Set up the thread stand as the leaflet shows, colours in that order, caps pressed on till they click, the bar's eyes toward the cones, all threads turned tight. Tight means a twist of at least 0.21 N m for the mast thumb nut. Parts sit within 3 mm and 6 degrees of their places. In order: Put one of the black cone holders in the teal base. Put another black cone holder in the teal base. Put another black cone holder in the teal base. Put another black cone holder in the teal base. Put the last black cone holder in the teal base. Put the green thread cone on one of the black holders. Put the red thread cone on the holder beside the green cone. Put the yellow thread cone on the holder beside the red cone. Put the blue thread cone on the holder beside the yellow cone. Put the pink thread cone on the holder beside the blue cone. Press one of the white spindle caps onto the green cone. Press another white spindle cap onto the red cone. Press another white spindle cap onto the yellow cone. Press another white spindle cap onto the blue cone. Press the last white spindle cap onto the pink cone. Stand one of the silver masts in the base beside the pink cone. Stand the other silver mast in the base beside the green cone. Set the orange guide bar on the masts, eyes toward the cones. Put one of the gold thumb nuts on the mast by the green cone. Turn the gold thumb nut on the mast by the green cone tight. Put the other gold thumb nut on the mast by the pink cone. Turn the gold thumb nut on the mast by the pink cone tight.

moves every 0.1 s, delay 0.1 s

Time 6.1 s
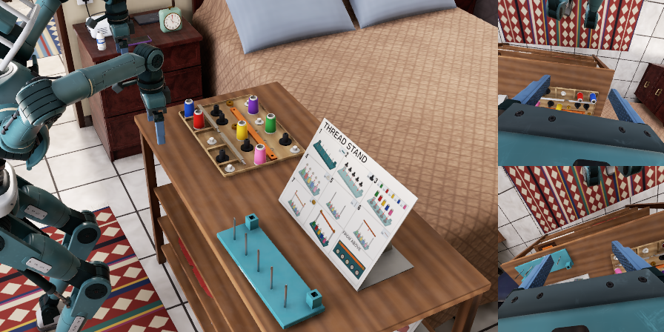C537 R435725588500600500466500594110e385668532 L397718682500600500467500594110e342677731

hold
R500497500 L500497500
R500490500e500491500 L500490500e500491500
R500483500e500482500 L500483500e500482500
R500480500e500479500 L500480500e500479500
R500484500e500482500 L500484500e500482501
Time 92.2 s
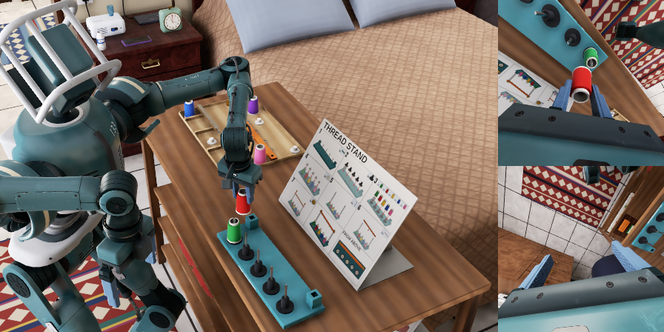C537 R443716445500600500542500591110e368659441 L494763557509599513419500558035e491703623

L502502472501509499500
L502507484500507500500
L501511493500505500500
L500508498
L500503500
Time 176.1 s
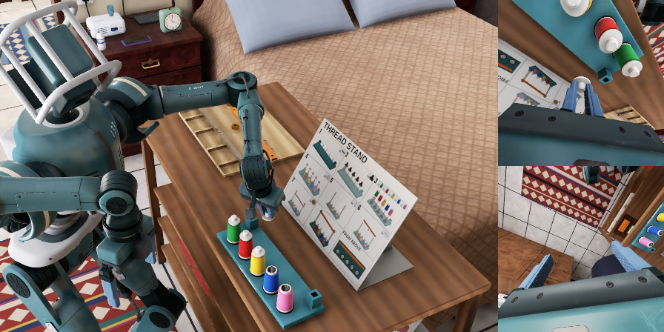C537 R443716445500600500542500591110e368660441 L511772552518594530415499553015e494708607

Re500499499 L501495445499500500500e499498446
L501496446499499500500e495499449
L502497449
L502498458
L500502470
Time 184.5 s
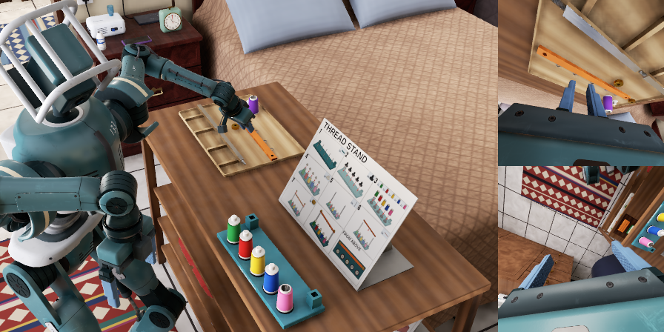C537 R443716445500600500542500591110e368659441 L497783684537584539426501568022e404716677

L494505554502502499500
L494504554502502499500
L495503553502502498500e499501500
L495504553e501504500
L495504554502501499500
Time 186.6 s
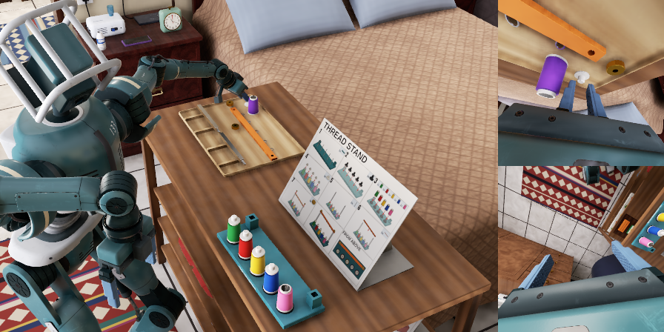C537 R443716445500600500542500591110e368659441 L497798753545579542431500573022e425730676

L507511506499500500500
L503505502
L501502501
hold
L500502500500500500478
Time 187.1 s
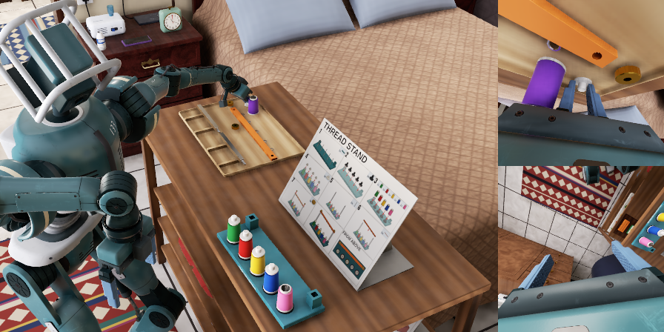C537 R443716445500600500542500591110e368659441 L499800755545579542431501573022e432734674

hold
hold
hold
hold
hold
L500494500e493500501
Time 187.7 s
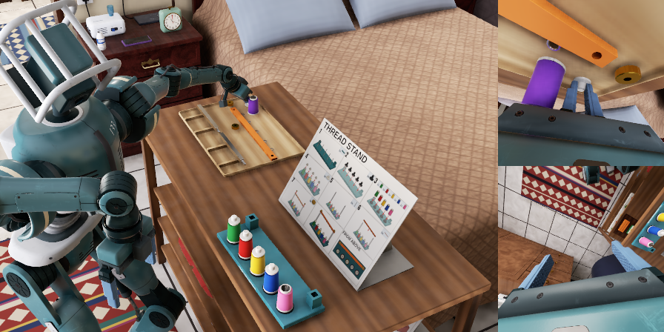C537 R443716445500600500542500591110e368659441 L499800755545579542431501573014e432734674

L500484500e487495503
L500468501e485485506
L500457500e483478507
L501453494
L504455485501499500500
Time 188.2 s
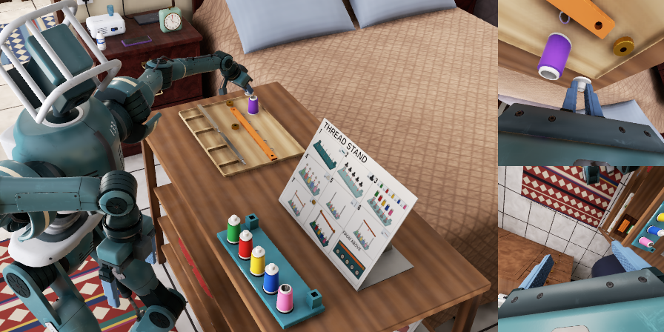C537 R443716445500600500542500591110e368659441 L499783753545579542431501573014e423726677

L507465471501500500500
L509477459
L510488452500501499500
L512494448
L512497446499501500500
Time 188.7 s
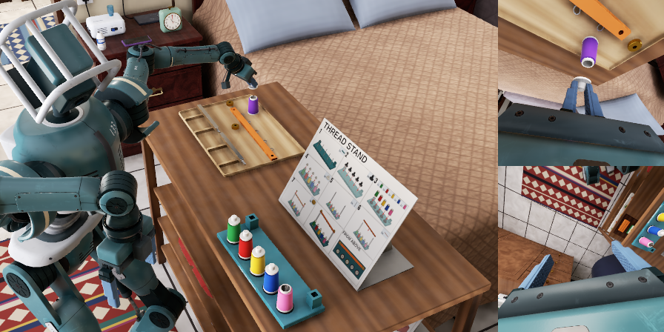C537 R443716445500600500542500591110e368659441 L505771728545578542432500573014e410716678

L512497446499502500500
L512497446
L511497446
L512497446500501500500e506500501
L512497447e511502500
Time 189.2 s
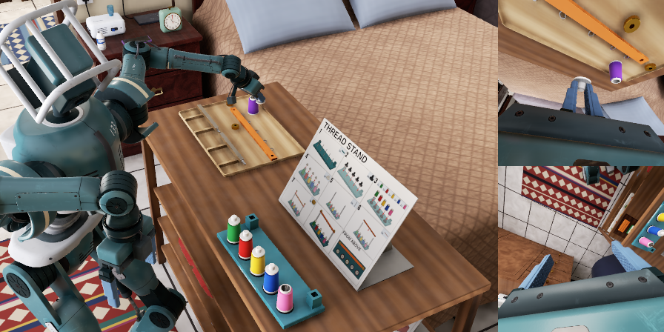C537 R443717445500600500542500591110e368660441 L510769701546579541433500575014e410714678

L512497446499501501500e515502501
L511496446499501500500e518499501
L511497446500501500500e522501500
L511496447500501500500
L511497447500502500500
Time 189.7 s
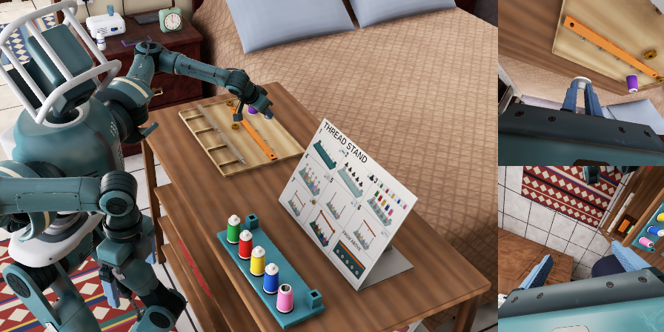C537 R443716445500600500542500591110e368659441 L516766671547579540435500576014e421714678

L510497446
L509496446
L508496446499501500500
L508497446
L507497445500501501500
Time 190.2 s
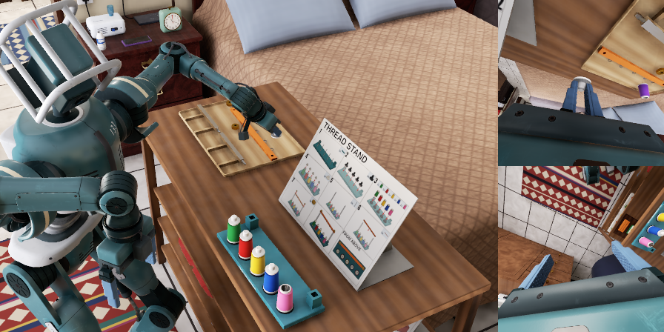C537 R443716445500600500542500591110e368659441 L521765641548579539436500577014e443713674

L506496445500501501500
L505496446500502500500
L504496446
Re499500500 L503496445499501500500e544494466
L503497445e541491463
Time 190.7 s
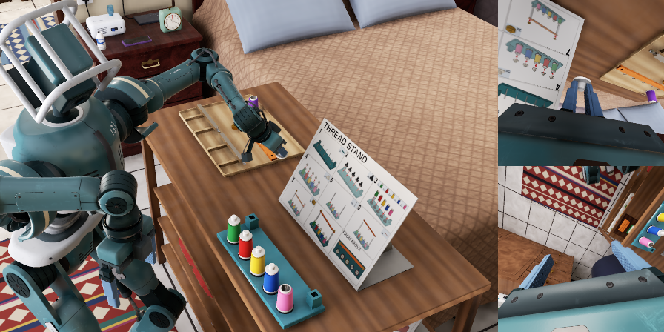C537 R443716445500600500542500591110e368659441 L523762607548579538438500578014e468712659

L503495446500501500500
L501496445500502500500
L500497445
L499497445499501500500
L499496445e523497449
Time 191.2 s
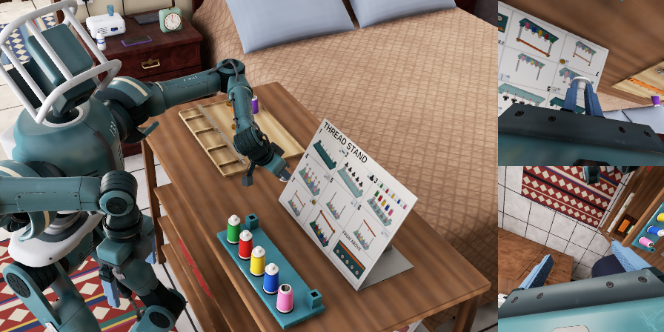C537 R443716445500600500542500591110e368659441 L524760580549579537439500580014e487710634

L498496445500501500500e519490447
L498496445500502500500e513478447
L499496445e508478447
L499495446e504484446
L498496445499501500500e500487446
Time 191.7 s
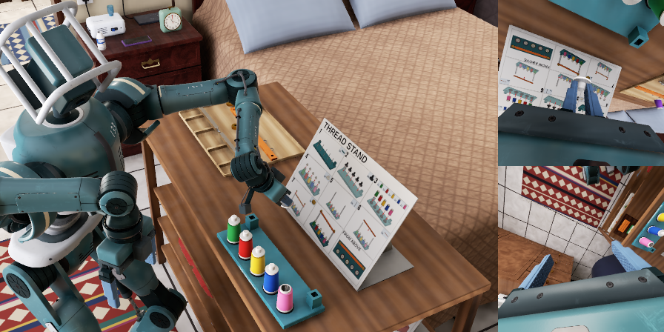C537 R443716445500600500542500591110e368660441 L523758550549579537440499580014e494702604

L498496445500502500500e496492447
L499496445500502500500
L499496446
L498497446499502500500
L498500447
